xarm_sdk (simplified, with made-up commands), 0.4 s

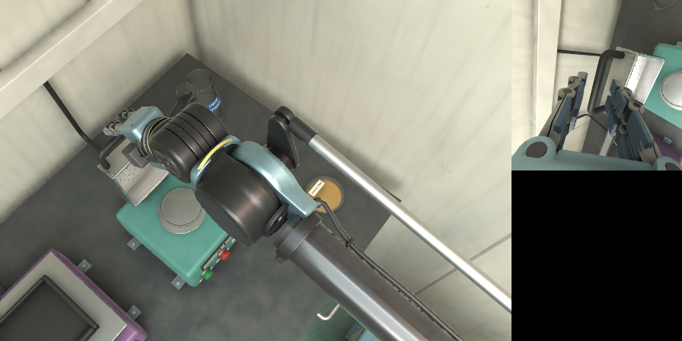R 904 -20 1178, 70 0 -71, -71 0 -70, 36. Camera 480 141 1884, 27 -32 -91, -77 -64 -1
arm.set_servo_cartesian([904.1, -20.3, 1177.8, -135.2, -0.1, -89.9])
arm.set_gripper_position(257)

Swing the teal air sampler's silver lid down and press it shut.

arm.set_servo_cartesian([927.2, -20.4, 1159.8, -134.9, -0.4, -89.6])
